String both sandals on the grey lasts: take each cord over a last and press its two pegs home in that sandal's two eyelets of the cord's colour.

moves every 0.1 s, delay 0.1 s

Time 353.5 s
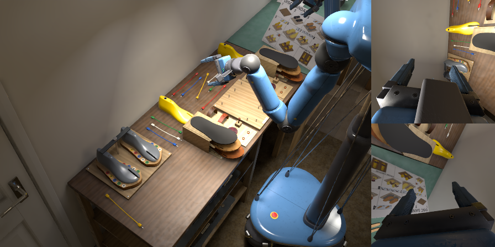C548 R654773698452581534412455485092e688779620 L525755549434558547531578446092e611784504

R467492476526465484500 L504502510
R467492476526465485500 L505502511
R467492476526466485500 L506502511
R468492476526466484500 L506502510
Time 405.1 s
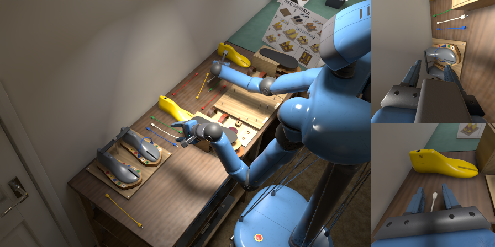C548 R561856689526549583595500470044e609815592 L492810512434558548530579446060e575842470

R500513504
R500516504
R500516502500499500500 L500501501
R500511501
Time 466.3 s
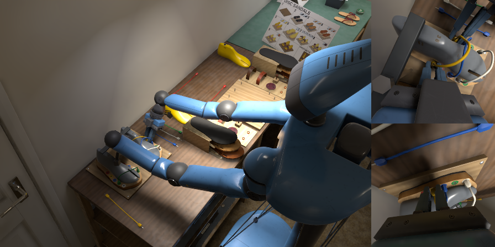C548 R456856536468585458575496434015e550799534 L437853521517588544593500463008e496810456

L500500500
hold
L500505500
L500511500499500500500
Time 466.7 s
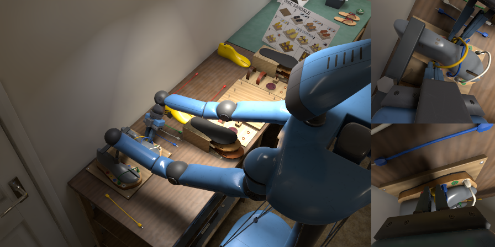C548 R456856536468585458575496434015e550799534 L437852521517589543593500463005e496809457

L500516499498500500500
L501521499497500499500
L501523499496500499500
L501526500496500499500
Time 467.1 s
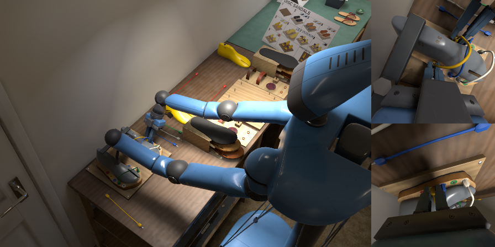C548 R457855536467585459575497434015e550798534 L437854521517589542593500463007e496808457

L502527500496500499500
L502527500496500499497
hold
L502527500
L502520500497499499507
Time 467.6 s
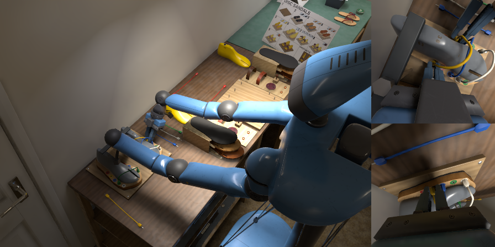C548 R457855536467585459575497434015e550798534 L437854521517589542593500463008e495807458

L501506501500499499500
L502500502501500500510
L502500503
hold
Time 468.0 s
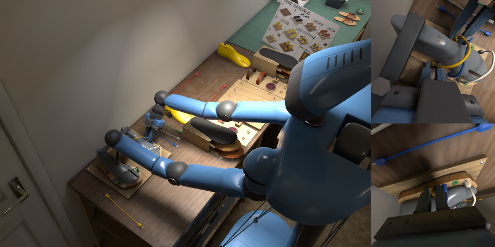C548 R456856536468585458575496434016e550799534 L437854521517589543593499463015e496810457

hold
hold
L501499501
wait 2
R504493502 L499492496
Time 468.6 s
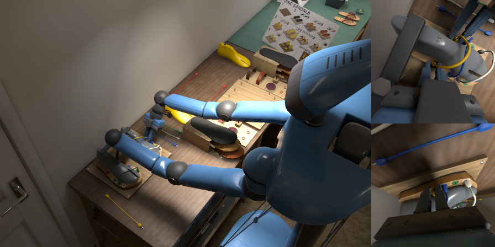C548 R456856536468585458575496434015e550798534 L437854521517589542593500463016e497810457

R508485508 L497483491501500500500
R517476521498497505500 L496477487502501504500
R525470532497492511500 L497474486504503510500
R533471542498488519500 L500476488506503518500
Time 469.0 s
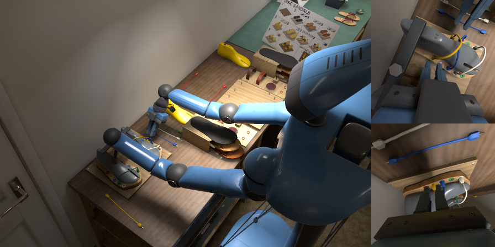C548 R460849541466584457576498435015e554805536 L436847518515589544593503463016e496811455

R538473547501486526510 L504480491508502523510
R541477548508487532500 L508485493509501526500
R541479545515490536526 L510487493509500528525
R539483538522495535500 L512489493509499527500
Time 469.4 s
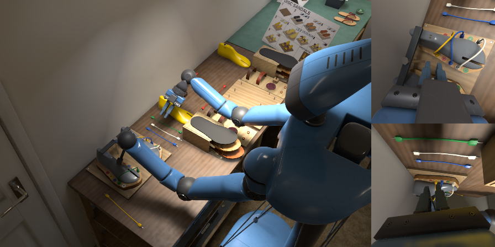C548 R477835563442567453580537453022e570821546 L437837513483582554583542463016e506827449

R536486531528501533527 L513490492508499525540
R536488525533507529500 L515490491507498525540
R537488521537513525504 L517490490507498525540
R541488517539519520500 L522489485506498526531
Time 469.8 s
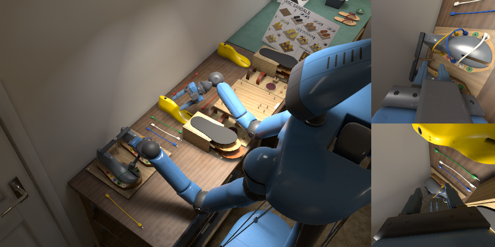C548 R493829576414548482551584479059e591840541 L444831509453563562561574471036e523843442

R547487512539523516500 L527488480505497528500
R555486503533526513500 L533485473504497531500
R563486496525528511500 L540483466502497533500
R559488491516525509500 L539483465500497529500
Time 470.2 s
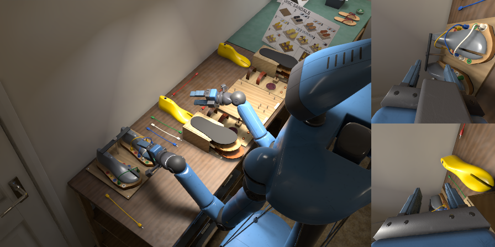C548 R515823579409524534529595513059e614855520 L457825499429532563524595478060e547855430

R549491488507519508500 L533485470498497523500
R533495491502512507500 L523491479498498516500
R519499496501507504500 L512497488498499509500
R509501498500503502500 L505500494499499504500
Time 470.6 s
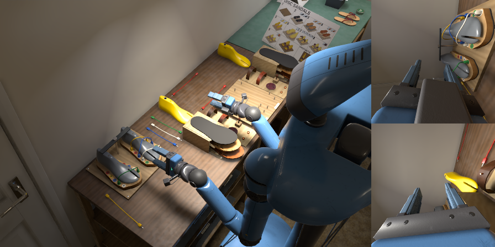C548 R534819575418510557523596516059e634858502 L470819487420511559494597475060e570858415

R504501499500502501500 L502501498500500502500
L501501499500500501500
hold
hold
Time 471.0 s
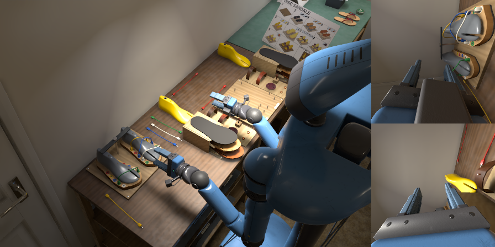C548 R536818575420509559522596516059e636858500 L471818486420509559492596475060e573858413

hold
L500501500 B500498500
B500492500
B500482500
R502502502 B500470500
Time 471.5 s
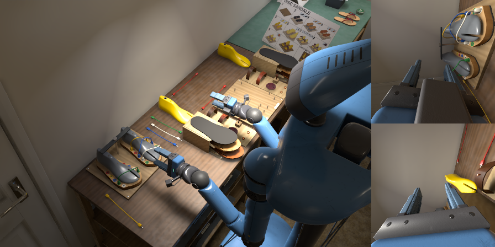C548 R536818575420509559522596516059e637858501 L471819487420509559492596475060e574858414

B500460499
B500452499
B500448499
B500446500
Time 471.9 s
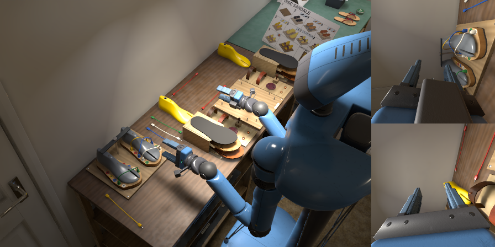C548 R547819589420509559522596516059e647858514 L481818500420509559492596475060e583858427

B500446500
B499448500
B499453500
B500461499
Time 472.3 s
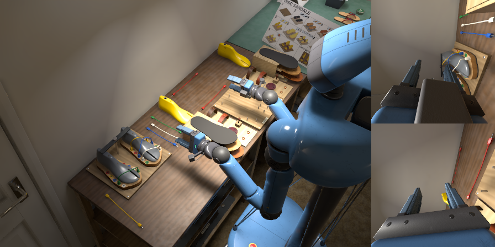C548 R561819608420509559522596516059e661858533 L496818520420509559492596475060e597858447

B500470499
B500480500
B500491501
R499500497500500500500
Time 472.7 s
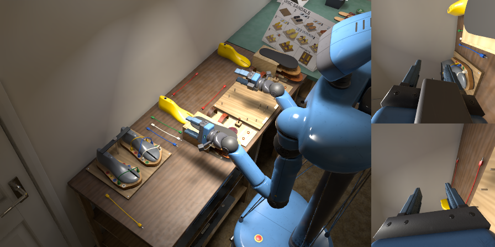C548 R570819620420509559522596516059e670858545 L505818532420509559492596475060e606858458

hold
hold
hold
hold
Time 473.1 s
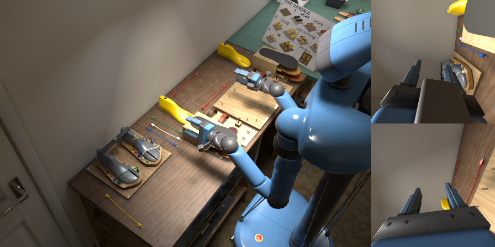C548 R570818619420509559522596516059e670858545 L504819531420509559492596475060e606858458

R497501502495499503500 L499500498 B500500500
R490501501488499507496 L497499494501500499500
R481500502477498512500 L494498490502499498500
R474500504467497516492 L492496487502499498500
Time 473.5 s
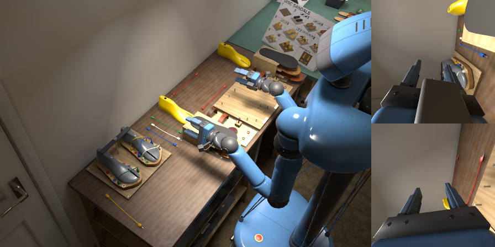C548 R568819620419510558517598507059e668858546 L504818530420509559492597475060e606858458

R471500506461497518500 L490495484502499498500
R469501506457498518489 L490495483502499498500
R467500506455498517500 L490495482502499499500
R467500505455498515496 L489494481503499499500
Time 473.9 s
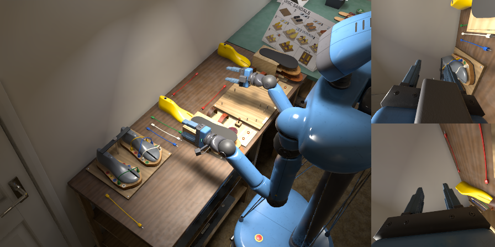C548 R555818622413518546493588453048e656857556 L500816524419509558496598478060e605858460

R468499505454499512500 L489494481502499499500
R468499505453500510500 L490494482502499499500
R468500505453501507500 L491494482
R468500505453501505500 L490494481501499500500
